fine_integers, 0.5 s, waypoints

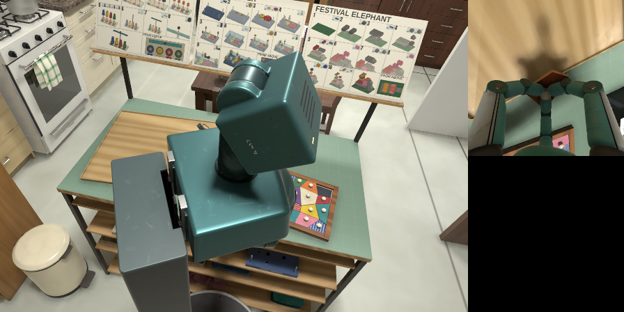R 186 555 73, 6 31 -95, 97 21 12, 11, tips 0 -14 135, 11 6 135, -13 8 136. Base. Camera -100 -290 965, 28 65 -71, 94 -32 8
18612,55503,7259,-18429,-23174,-4210,1123,0,-1367,13527,1114,643,13533,-1317,760,13560,0,0,0

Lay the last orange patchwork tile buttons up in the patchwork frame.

30065,57233,7653,-8620,-29803,-7883,0,0,-63,12625,-585,-356,12130,488,-243,12058,-9,0,4
